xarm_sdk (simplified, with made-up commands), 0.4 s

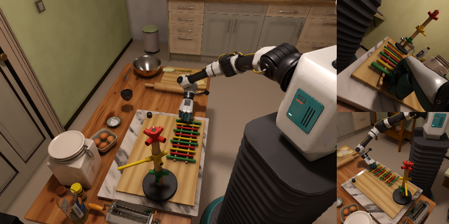R 173 -516 783, 19 29 -94, 51 79 35, 0, tips 18 36 105, 18 57 107, 7 43 71, -10 40 63, -21 39 57. Base. Camera 573 282 1712, -24 -69 -69, -93 36 -3
arm.set_servo_cartesian([172.6, -515.5, 783.5, 159.8, 0.3, 147.0])
arm.set_gripper_position(0)
arm.move_thumb(17.5, 35.5, 105.0)
arm.move_index(18.5, 57.4, 107.2)
arm.move_middle(6.6, 43.3, 71.1)
arm.move_ring(-9.7, 39.9, 63.3)
arm.move_little(-20.9, 39.5, 57.1)
base.move(0.0, 0.0, 0.0)

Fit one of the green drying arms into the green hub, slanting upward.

arm.set_servo_cartesian([172.1, -515.9, 797.5, 159.7, 0.3, 146.5])
arm.move_thumb(18.5, 41.4, 103.3)
arm.move_index(19.4, 50.7, 104.3)
arm.move_middle(6.6, 43.3, 66.2)
arm.move_ring(-9.7, 40.0, 59.4)
arm.move_little(-20.9, 40.2, 53.4)
base.move(-0.1, -0.2, 0.0)
